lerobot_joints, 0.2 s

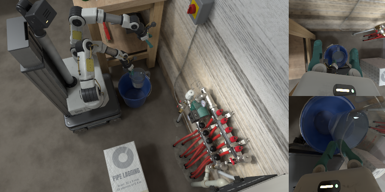R joints -85 53 -46 111 28 32 -15, 380 39 396, 25 -26 -93, 63 -69 36, 4. L joints -25 5 -11 101 2 40 -2, 523 56 705, 54 -15 -83, -26 -97 0, 72. Torso joints 202. Camera 174 -757 1705, 17 40 -90, 95 -31 4
{"right_j1.pos": -84.9, "right_j2.pos": 53.5, "right_j3.pos": -46.4, "right_j4.pos": 111.2, "right_j5.pos": 27.7, "right_j6.pos": 32.3, "right_j7.pos": -15.2, "right_grip.pos": 6, "left_j1.pos": -24.8, "left_j2.pos": 5.3, "left_j3.pos": -10.5, "left_j4.pos": 100.6, "left_j5.pos": 2.1, "left_j6.pos": 40.0, "left_j7.pos": -1.7, "left_grip.pos": 100, "t1.pos": 202.2}

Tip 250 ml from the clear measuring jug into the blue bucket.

{"right_j1.pos": -86.1, "right_j2.pos": 54.1, "right_j3.pos": -47.3, "right_j4.pos": 110.9, "right_j5.pos": 27.1, "right_j6.pos": 33.1, "right_j7.pos": -14.1, "right_grip.pos": 0, "left_j1.pos": -24.8, "left_j2.pos": 5.3, "left_j3.pos": -10.5, "left_j4.pos": 100.6, "left_j5.pos": 2.1, "left_j6.pos": 40.0, "left_j7.pos": -1.7, "left_grip.pos": 100, "t1.pos": 202.5}
